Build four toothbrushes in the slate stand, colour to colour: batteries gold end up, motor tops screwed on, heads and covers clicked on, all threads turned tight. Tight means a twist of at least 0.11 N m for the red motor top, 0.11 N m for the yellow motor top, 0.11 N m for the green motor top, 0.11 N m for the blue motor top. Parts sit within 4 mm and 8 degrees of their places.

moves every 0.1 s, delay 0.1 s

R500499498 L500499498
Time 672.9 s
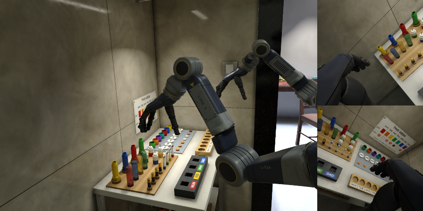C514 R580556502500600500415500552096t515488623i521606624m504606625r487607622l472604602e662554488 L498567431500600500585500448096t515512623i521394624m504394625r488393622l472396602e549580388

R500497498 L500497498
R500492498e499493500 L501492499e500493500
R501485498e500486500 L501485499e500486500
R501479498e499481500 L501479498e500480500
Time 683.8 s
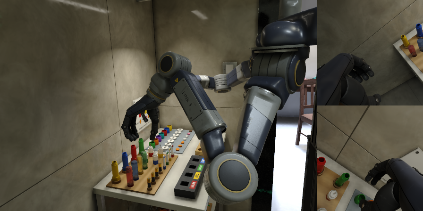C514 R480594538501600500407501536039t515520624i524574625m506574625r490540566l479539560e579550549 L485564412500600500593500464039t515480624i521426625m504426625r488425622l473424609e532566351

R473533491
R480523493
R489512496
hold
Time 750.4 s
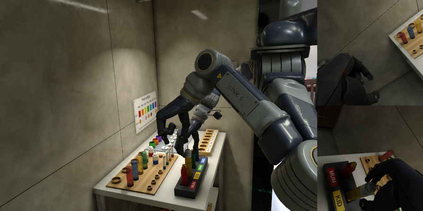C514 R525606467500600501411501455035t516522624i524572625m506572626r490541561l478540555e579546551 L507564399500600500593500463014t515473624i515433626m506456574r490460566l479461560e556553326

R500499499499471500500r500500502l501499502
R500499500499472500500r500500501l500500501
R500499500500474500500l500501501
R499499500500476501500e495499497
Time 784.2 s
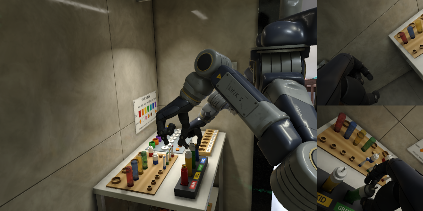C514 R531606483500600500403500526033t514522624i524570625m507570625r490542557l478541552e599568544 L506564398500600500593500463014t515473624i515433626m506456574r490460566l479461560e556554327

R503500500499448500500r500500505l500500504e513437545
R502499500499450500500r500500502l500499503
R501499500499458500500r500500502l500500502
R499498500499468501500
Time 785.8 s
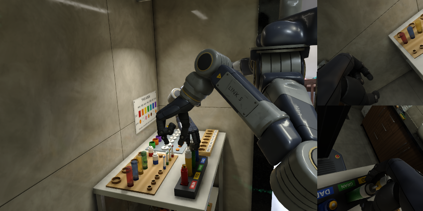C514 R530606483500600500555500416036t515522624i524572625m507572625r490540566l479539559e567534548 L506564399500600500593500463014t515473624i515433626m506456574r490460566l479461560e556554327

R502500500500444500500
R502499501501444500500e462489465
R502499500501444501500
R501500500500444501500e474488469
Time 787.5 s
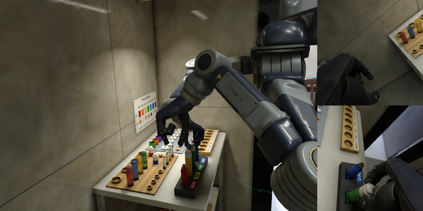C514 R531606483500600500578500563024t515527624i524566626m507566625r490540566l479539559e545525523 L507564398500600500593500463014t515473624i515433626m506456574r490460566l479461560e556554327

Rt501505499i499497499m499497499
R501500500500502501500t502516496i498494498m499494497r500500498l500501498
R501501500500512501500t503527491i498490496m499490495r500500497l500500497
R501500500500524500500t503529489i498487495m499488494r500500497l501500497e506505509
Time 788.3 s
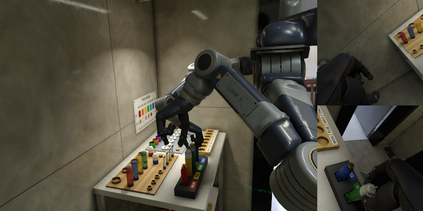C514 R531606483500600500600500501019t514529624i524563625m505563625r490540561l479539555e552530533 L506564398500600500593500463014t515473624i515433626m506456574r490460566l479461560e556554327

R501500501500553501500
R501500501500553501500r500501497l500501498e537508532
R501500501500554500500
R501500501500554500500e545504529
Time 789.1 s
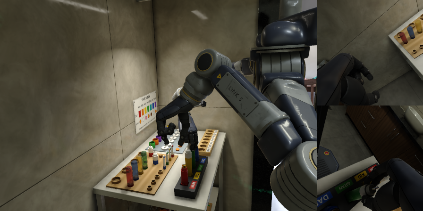C514 R531606483500600500504500400019t514529624i524563625m506563625r490542557l478541551e582534557 L507564399500600500593500463014t515473624i515433626m506456574r490460566l479461560e556554327

R501501500500539501500e506464506
R501500500500531500500
R502500500500525500500e501488500
R502501499500523500500e513516503
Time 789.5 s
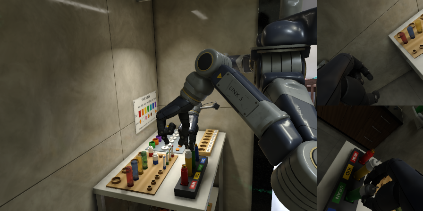C514 R531606483500600500447500415019t514529624i524563625m506563625r490542556l478542551e587521560 L507564398500600500593500463014t515473624i515433626m506456574r490460566l479461560e556554327

R502501500500525500500e524541502
R502500501501530500500
R501501501501536500500
R500501501501541500500
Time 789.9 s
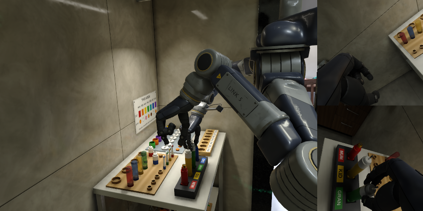C514 R531606483500600500415500448019t514529624i524563625m506563625r490542556l478542551e599543559 L507564399500600500593500463014t515473624i515433626m506456574r490460566l479461560e556554327

R500500501501547500500
R500500501501550500500
R500500500501546500500e488557454
R501500500501538500500
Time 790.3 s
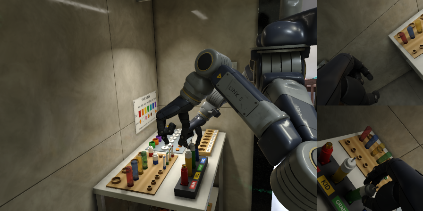C514 R531606483500600499401500515019t512529624i524562625m506564625r490542556l478542551e599570542 L507564399500600500593500463014t515473624i515433626m506456574r490460566l479461560e556554327

R502500501501528499500
R502500501501519499500
R502500501500510499500t511527490m500484493r500501500
R502500501500503500500
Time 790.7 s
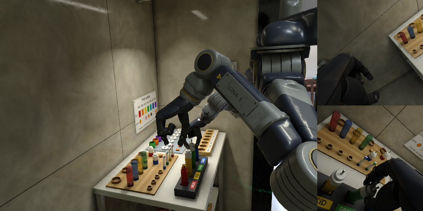C514 R531606483500600500413500549018t508530623i524561625m506564626r490542556l478542551e596578533 L506564398500600500593500463014t515473624i515433626m506456574r490460566l479461560e556554327

Rt513527490m499484493
hold
Rt509518495i498492497m499489496
Rt502504499i499498499m500497499
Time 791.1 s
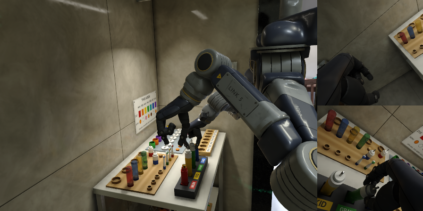C514 R531606483500600500414500551018t509530624i524561625m507564626r490543556l478542551e596579532 L507564398500600500593500463014t515473624i515433626m506456574r490460566l479461560e556554327

R502500501500501499500t500499500i500501500m501501500
R502499501t500498500i500503500m501502500
R502495500500500500500t500498500i500504500m501504500
R501485500t501496500i500506500m500505500r500499501l500500501
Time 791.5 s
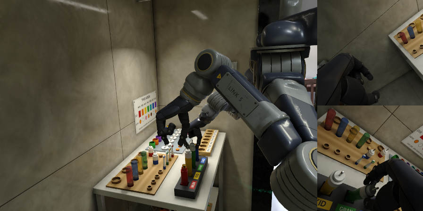C514 R531605483500600500414500551024t508526624i525564625m508567626r490543556l478542551e596579531 L507564398500600500593500463014t515473624i515433626m506456574r490460566l479461560e556554327

R497474502t504493500i500509500m499507499r500498503l500498504
R487467509500501500500t505494500i499507500r500497504l501497504e476492501
R475472517500502500500t505497501m499503500r500499506l500499504e474487505
R462494524500503500500r500499504l501500502e484489506
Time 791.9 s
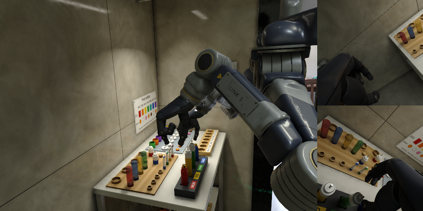C514 R525593487500600500415500553038t513520624i524573625m507574625r490540560l478539555e587576531 L507564398500600500593500463014t515473624i515433626m506456574r490460566l479461560e556554327

R454515529500503500500l501500502e493493505
R454527530500503501500t501500500r500500502l500500502e496495504
R455532530500503501500r500500502l500500502e494496502
R457533529500503501500r500500502l500500502e491496499
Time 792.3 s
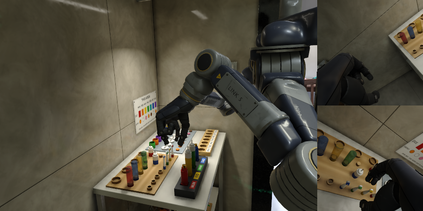C514 R506601497501600500417501556038t514520625i524573625m506574625r490540564l478540557e584573533 L506564399500600500593500463014t515473624i515433626m506456574r490460566l479461560e556554327

R461531525500503501500r500500502e488496497
R470525520l500500501e488496497
R480517514501501502500l500500501e491497498
R491508507
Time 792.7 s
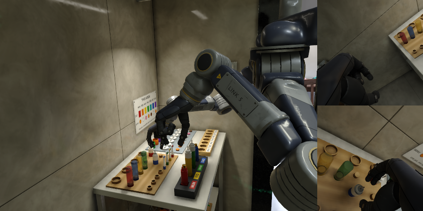C514 R490613506501600500419501559039t515520624i524573625m506574625r490540566l478539559e579571532 L506564398500600500593500463014t515473624i515433626m506456574r490460566l479461560e556554327

hold
hold
R501500500500500500500
hold
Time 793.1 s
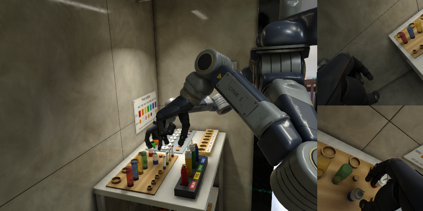C514 R488615507500600500419500559039t515520624i524573625m506574625r490540566l478539559e578571532 L507564398500600500593500463014t515473624i515433626m506456574r490460566l479461560e556554327

hold
R501511500t500505500i500496500m500495500
R502523500
R502528500t500505500i500496500m500495500
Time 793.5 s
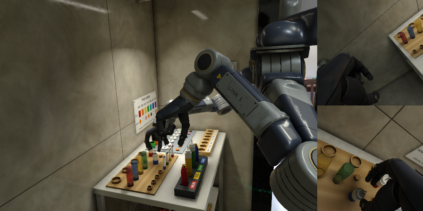C514 R488620507500600500419500559032t515523624i524570625m506570625r490540566l478539559e579573530 L506564398500600500593500463014t515473624i515433626m506456574r490460566l479461560e556554327

R501524501t500505500i500496500m500495500
R501514500t500504500i500496500m500495500
R502504500t500505500i500496500m500495500
Rt501500500i500496500m500499500
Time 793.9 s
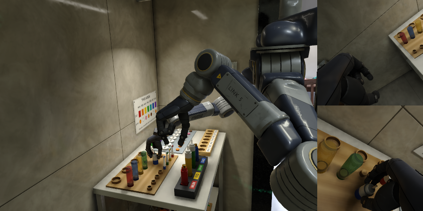C514 R488627507500600500419500559024t515527625i524566625m506566626r490540566l478539559e580574529 L506564398500600500593500463014t515473624i515433626m506456574r490460566l479461560e556554327

Rt501504499i500499500m500497499
R501500500t501516495i499495498m500492496r500500498l501500498
R501498500t502525491i498490497m499488495r500500497
R501488500l501500497e497495504
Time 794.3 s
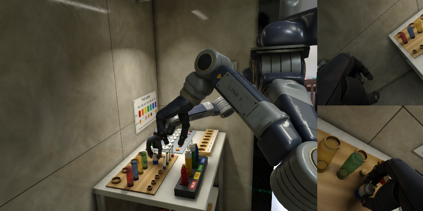C514 R488627507500600500419500559021t515529624i524565625m507564625r490540565l479539558e580575529 L507564398500600500593500463014t515473624i515433626m506456574r490460566l479461560e556554327

R501477501500499500500t502524492i499489497r500500497e497492508
R505469500500489500500i499488496m500487495r500500497l500500498e505492514
R510465499500478500500i498487496r500500497l500500498e515491520
R514470498500467500500t502525491r500500497l500501498e522488525
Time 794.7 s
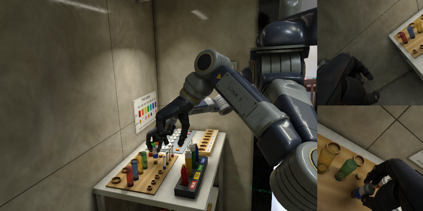C514 R490614507500600500411500545019t515530624i524565625m506564625r490540561l479540555e582571535 L506564398500600500593500463014t515473624i515433626m506456574r490460566l479461560e556554327

R517478497500460500500t502526490i498487496m499486494l501501498e526485527
R518483497499457500500r500501497l500501498e524481527
R517486497499456500500l500501498
R517488497499456500500
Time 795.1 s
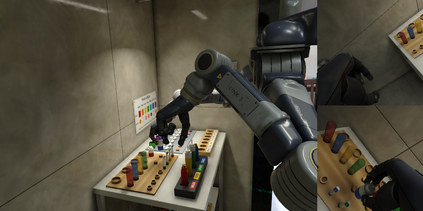C514 R496607506500600500400500491019t515530624i524565625m505564625r491541558l479541553e590566544 L507564399500600500593500463014t515473624i515433626m506456574r490460566l479461560e556554327

R517488497499456500500r499501499l500501499
R517489497500456500500
R517490496500456500500
R517491496499456500500t501525490r500501499
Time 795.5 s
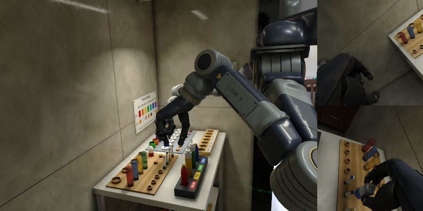C514 R505602505500600501434501425019t515531624i524565625m505564625r490542557l478542551e592556552 L507564399500600500593500463014t515473624i515433626m506456574r490460566l479461560e556554327

R517491496499456499500
R516492496499456499500e475486499
R516492496499456500500e473484498
R517493496500456500500e472486495
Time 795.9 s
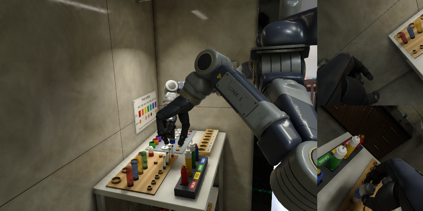C514 R512598503499600500496500400019t514531624i524565625m505564625r490542556l478542551e583550551 L506564399500600500593500463014t515473624i515433626m506456574r490460566l479461560e556554327

R518493496501457499500e471486493
R518494496500457499500e472487491
R517495497500456500500e473486490
R517495497500456500500i497486495r500501500e474482491
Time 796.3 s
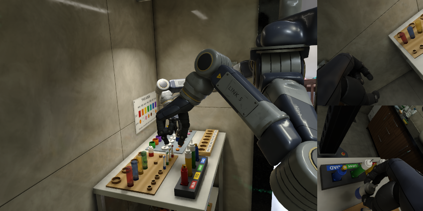C514 R519596502499600500559500419019t514531624i524565625m505564625r490542556l478542551e572544547 L507564399500600500593500463014t515473624i515433626m506456574r490460566l479461560e556554327

R517496496500456500500e475470494
R517496496500457500500e476460495
R518497497501457500500e476456492
R518498497501457500500e479460489
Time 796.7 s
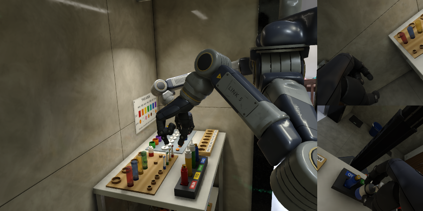C514 R527594501499600500596501473019t514530624i523565625m505564625r490543556l478542551e562528544 L507564399500600500593500463014t515473624i515433626m506456574r490460566l479461560e556554327

R517498497500457499500e482471487
R517500496499457499500e487483489
R517504496500458500500e488484488
R515508498500463500500e490483489 Le499497499
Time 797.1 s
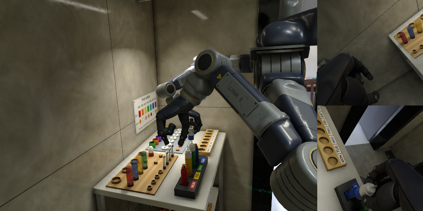C514 R533594500500600500595500531019t514530624i523565625m505564625r490543556l478542551e557520540 L507564398500600500593500463014t515473624i515433626m506456574r490460566l479461560e556554327

R512511498500471500500e492491491
R508508499500484500500
hold
hold
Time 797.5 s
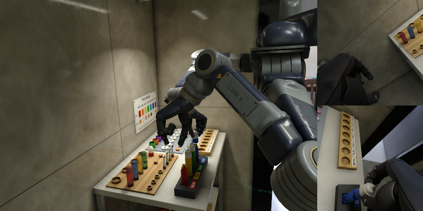C514 R537598499500600500578500563019t514530624i523565625m505564625r490543556l478542551e554515537 L507564398500600500593500463014t515473624i515433626m506456574r490460566l479461560e556553326

hold
R501502499502501499500
R501504498504500498500
R501508499503500498500
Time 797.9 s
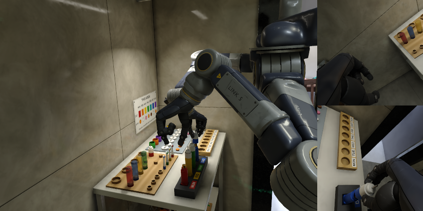C514 R537599499501600502578498562019t514530624i523565625m505564625r490543556l478542551e553516536 L507564399500600500593500463014t515473624i515433626m506456574r490460566l479461560e556553326

R501512500
R501514500
R501512501500502500500
R501507501500511500500e501505501
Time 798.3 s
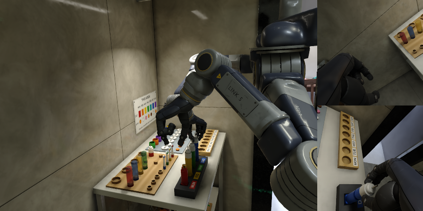C514 R537605499503600504579495561019t514530624i523565625m505564625r490543556l478542551e551521534 L506564398500600500593500463014t515473624i515433626m506456574r490460566l479461560e556553326

R501501500500523501500e506504507
R501501501499538501500
R500501502499549500500e518512519
R500501502500553500500
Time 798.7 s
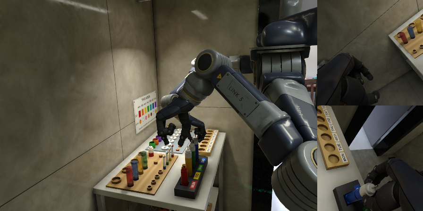C514 R537605499504600502599496512019t513530624i523564625m505564625r490543556l478542551e556524539 L507564398500600500593500463014t515473624i515433626m506456574r490460566l479461560e556553326

R501501502500554500500e531510526
R501501502500555501500
R501501502500555501500e544509528
R502501502499554500500e548506526
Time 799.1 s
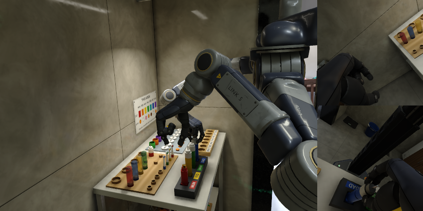C514 R537605499504600500582496443019t513530624i523564625m505564625r490543556l478542551e567527549 L507564398500600500593500463014t515473624i515433626m506456574r490460566l479461560e556553326

R502501502499554500500
R502501501500554501500e556502520
R502501501500555501500e555496515
R502501501500555500500
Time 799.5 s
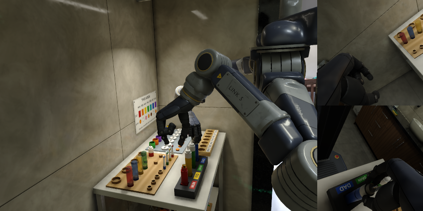C514 R537605500502600496503496400019t513530624i523564625m505564625r490543556l478542551e595528561 L507564399500600500593500463014t515473624i515433626m506456574r490460566l479461560e556553326

R502501501500552500500e543483507
R502500500500538501500
R502500500500524501500
R501501500500519500500
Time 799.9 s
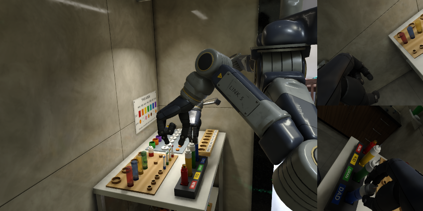C514 R537605500499600495447496415019t513530624i523564625m505564625r490543556l478542551e607521564 L507564399500600500593500463014t515473624i515433626m506456574r490460566l479461560e556553326

R501501500500517500500
R502501500501517500500e483467497
R502501500501517500500
R503501498499513500500e479471494
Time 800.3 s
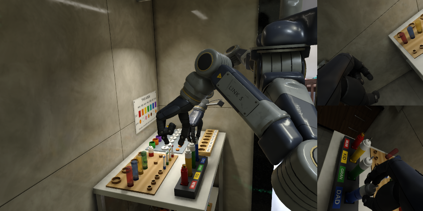C514 R537605500498600496428496430019t513530624i523564625m505564625r490543556l478542551e604512563 L507564399500600500593500463014t515473624i515433626m506456574r490460566l479461560e556553326

R503501498499510500500
R502501500500509500500e522527506
R501501502501509500500
R501501501501509500500
